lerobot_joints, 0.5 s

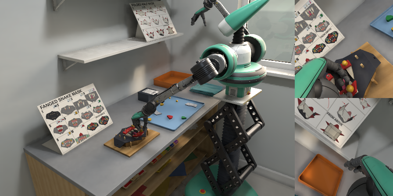R joints 106 53 -53 80 -104 103 -164, 509 -333 570, 0 0 -100, 99 10 0, 96, tips 15 -12 123, 21 106 124, 4 106 125, -13 107 122, -28 104 102. L joints 67 116 -105 109 95 -13 -8, 278 555 92, 1 -1 -100, -99 -11 -1, 20, tips 15 -29 124, 24 -64 125, 7 -64 125, -10 -42 59, -22 -41 53. Torso joints 353. Base. Camera -637 1414 827, 65 -65 -40, -71 -70 -2
{"right_j1.pos": 105.6, "right_j2.pos": 53.4, "right_j3.pos": -53.3, "right_j4.pos": 79.9, "right_j5.pos": -103.6, "right_j6.pos": 103.4, "right_j7.pos": -163.9, "right_grip.pos": 100, "right_thumb_x.pos": 15.0, "right_thumb_y.pos": -12.0, "right_thumb_z.pos": 123.1, "right_index_x.pos": 21.1, "right_index_y.pos": 105.7, "right_index_z.pos": 124.2, "right_middle_x.pos": 4.0, "right_middle_y.pos": 106.3, "right_middle_z.pos": 125.3, "right_ring_x.pos": -12.5, "right_ring_y.pos": 106.7, "right_ring_z.pos": 121.6, "right_little_x.pos": -28.2, "right_little_y.pos": 104.4, "right_little_z.pos": 102.2, "left_j1.pos": 66.8, "left_j2.pos": 116.2, "left_j3.pos": -105.1, "left_j4.pos": 109.2, "left_j5.pos": 95.3, "left_j6.pos": -13.4, "left_j7.pos": -7.5, "left_grip.pos": 21, "left_thumb_x.pos": 14.8, "left_thumb_y.pos": -28.9, "left_thumb_z.pos": 124.4, "left_index_x.pos": 24.1, "left_index_y.pos": -64.1, "left_index_z.pos": 125.4, "left_middle_x.pos": 6.6, "left_middle_y.pos": -63.7, "left_middle_z.pos": 125.0, "left_ring_x.pos": -9.8, "left_ring_y.pos": -41.6, "left_ring_z.pos": 59.2, "left_little_x.pos": -21.8, "left_little_y.pos": -40.9, "left_little_z.pos": 53.3, "t1.pos": 353.1, "forward.pos": 0.0, "left.pos": 0.0, "turn_left.pos": 0.0}

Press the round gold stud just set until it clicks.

{"right_j1.pos": 105.6, "right_j2.pos": 53.4, "right_j3.pos": -53.3, "right_j4.pos": 80.0, "right_j5.pos": -103.6, "right_j6.pos": 103.4, "right_j7.pos": -164.0, "right_grip.pos": 100, "right_thumb_x.pos": 14.9, "right_thumb_y.pos": -12.0, "right_thumb_z.pos": 123.1, "right_index_x.pos": 21.1, "right_index_y.pos": 105.6, "right_index_z.pos": 124.3, "right_middle_x.pos": 3.9, "right_middle_y.pos": 106.3, "right_middle_z.pos": 125.3, "right_ring_x.pos": -12.6, "right_ring_y.pos": 106.7, "right_ring_z.pos": 121.6, "right_little_x.pos": -28.2, "right_little_y.pos": 104.3, "right_little_z.pos": 102.2, "left_j1.pos": 67.0, "left_j2.pos": 117.6, "left_j3.pos": -103.6, "left_j4.pos": 110.2, "left_j5.pos": 95.9, "left_j6.pos": -15.2, "left_j7.pos": -7.8, "left_grip.pos": 21, "left_thumb_x.pos": 14.9, "left_thumb_y.pos": -28.7, "left_thumb_z.pos": 124.4, "left_index_x.pos": 24.1, "left_index_y.pos": -64.7, "left_index_z.pos": 125.4, "left_middle_x.pos": 6.6, "left_middle_y.pos": -64.5, "left_middle_z.pos": 125.0, "left_ring_x.pos": -9.8, "left_ring_y.pos": -40.7, "left_ring_z.pos": 64.8, "left_little_x.pos": -21.4, "left_little_y.pos": -40.0, "left_little_z.pos": 57.6, "t1.pos": 353.1, "forward.pos": 0.0, "left.pos": -0.1, "turn_left.pos": 0.0}
